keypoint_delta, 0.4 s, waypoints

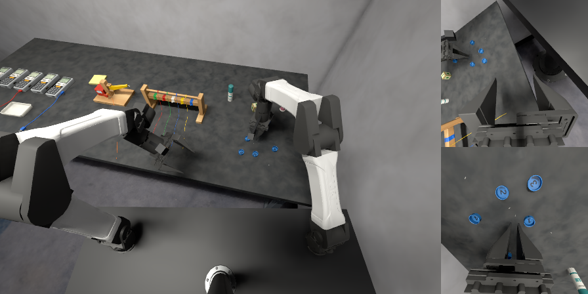R 154 648 446, 7 100 1, -87 6 50, 12. L -116 532 270, 65 76 -9, -45 28 -85, 75. Camera 691, 0 85 52, 100 0 0

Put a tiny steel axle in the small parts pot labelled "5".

R505522496489501498490499499 L500500500
